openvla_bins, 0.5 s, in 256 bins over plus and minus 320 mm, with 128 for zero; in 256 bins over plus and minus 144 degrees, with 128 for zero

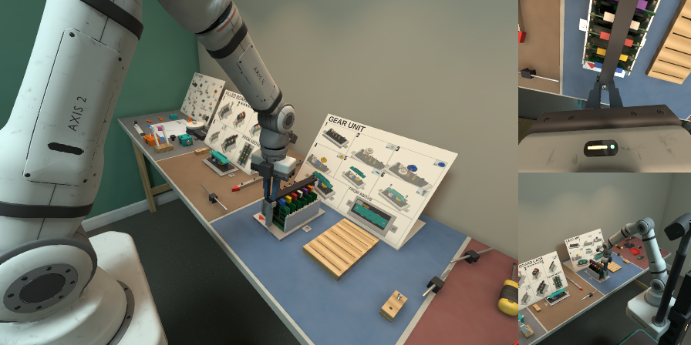R 33 61 666, -3 86 51, 85 29 -45, 14. Base. Camera 517, 3 -86 -51

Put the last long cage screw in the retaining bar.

129 124 124 128 127 127 34 128 128 128
